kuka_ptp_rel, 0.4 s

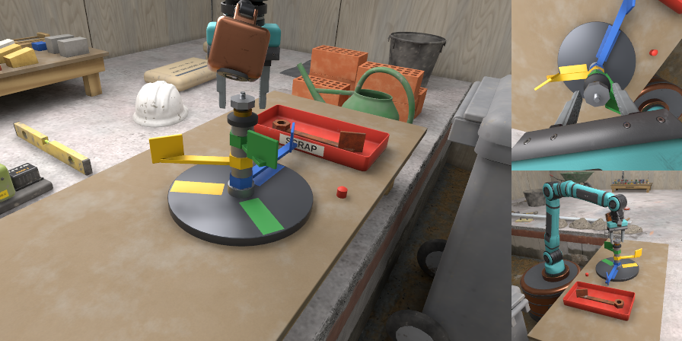R joints 12 10 88 0 82 -146, 749 -152 401, 0 0 -100, -73 -69 0, 56. Base. Camera 346 300 618, 55 -67 -50, -76 -65 3

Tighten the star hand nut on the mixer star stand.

PTP_REL {A1 -0.03, A2 0.06, A3 -0.01, A4 0.04, A5 0.04, A6 1.03}
GRIP(30.3)
